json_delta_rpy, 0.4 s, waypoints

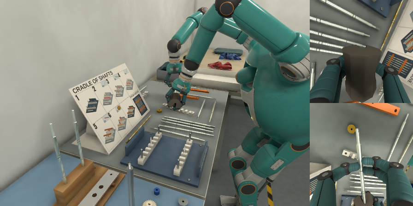R 490 -103 124, -9 2 -100, -100 1 9, 3, tips 0 -11 129, 12 8 130, -12 9 131. L 498 73 96, 33 0 -95, 95 0 33, 10, tips 0 15 146, 12 -12 147, -12 -12 147. Base. Camera 493 998 554, 9 -90 -43, -99 -11 1

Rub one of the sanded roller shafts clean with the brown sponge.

{"right": {"position": {"x": 0.8, "y": 0.7, "z": 1.6}, "rotation": {"roll": 0.3, "pitch": 7.7, "yaw": -0.3}, "grip": 0.00, "thumb": {"thumb_x": 0.0, "thumb_y": 17.4, "thumb_z": -13.0}, "index": {"index_x": 0.0, "index_y": -13.6, "index_z": -7.5}, "middle": {"middle_x": 0.0, "middle_y": -16.8, "middle_z": -13.7}}, "left": {"position": {"x": 5.4, "y": -83.1, "z": 2.7}, "rotation": {"roll": 0.1, "pitch": -8.5, "yaw": -0.1}, "grip": 0.00, "thumb": {"thumb_x": 0.0, "thumb_y": -3.6, "thumb_z": -0.7}, "index": {"index_x": 0.0, "index_y": 2.3, "index_z": -0.6}, "middle": {"middle_x": 0.0, "middle_y": 2.0, "middle_z": -1.2}}, "base": {"forward": -0.3, "left": 0.0, "turn_left": 0.0}}
